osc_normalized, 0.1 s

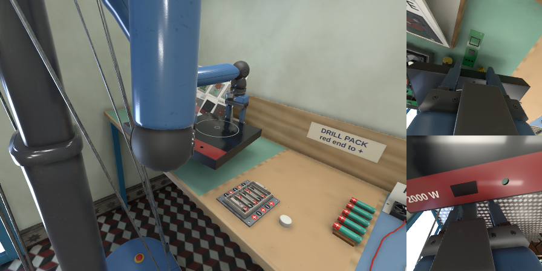R 210 -19 974, -8 -2 -100, 27 -96 0, 60. L 562 79 980, 7 2 -100, 27 -96 0, 60. Base. Camera -77 -525 1295, 55 72 -43, 81 -58 7

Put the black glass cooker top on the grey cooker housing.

[0.000, 0.000, 0.000, 0.000, 0.000, 0.000, -0.28, 0.000, 0.000, 0.000, 0.000, 0.000, 0.000, -0.28, -0.008, 0.024, -0.002]
